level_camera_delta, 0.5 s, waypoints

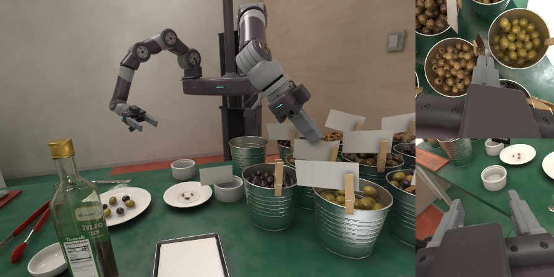R -273 209 945, 73 34 -59, -63 1 -78, 68. L 233 162 501, 57 80 -19, -51 16 -84, 0. Camera 376, -2 29 96, 100 7 0

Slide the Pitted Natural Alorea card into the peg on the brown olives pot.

R500500500 L502505501501500501500
